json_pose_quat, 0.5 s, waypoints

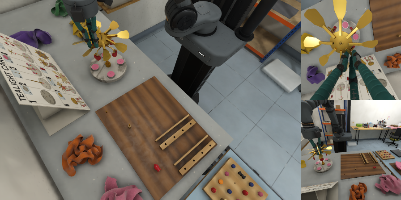R 523 -191 214, 1 1 -100, -38 93 0, 14. Base. Camera 708 310 700, -35 -29 -89, -75 66 8
{"arm": {"position": [0.523, -0.191, 0.214], "rotation": [0.007, -0.191, 0.982, 0.002], "gripper": 0.014}, "base": [0.000, 0.000, 0.000]}

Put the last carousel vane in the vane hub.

{"arm": {"gripper": 0.029}}
